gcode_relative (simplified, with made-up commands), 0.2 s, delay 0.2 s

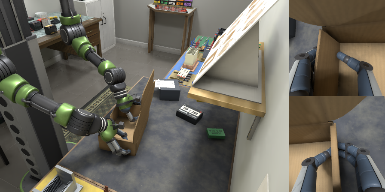R 540 -120 28, 62 9 -78, 15 -99 1, 3, tips 0 -12 143, 12 9 144, -12 9 145. L 505 95 28, 50 34 -80, 14 -94 -31, 15, tips 0 8 139, 12 -26 145, -12 -23 145. Base. Camera 814 -631 691, -30 77 -57, 92 39 3

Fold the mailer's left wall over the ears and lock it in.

T1 G91 G1 X0.0 Y0.0 Z0.0 A0.0 B0.0 C0.0 S0.0
T2 G91 G1 X0.0 Y1.4 Z-0.2 A1.0 B-0.1 C0.0 S0.0
T2 M100 (thumb) 0.0 -1.1 -0.2
T2 M100 (index) 0.0 1.1 -0.1
T2 M100 (middle) 0.0 1.0 -0.3
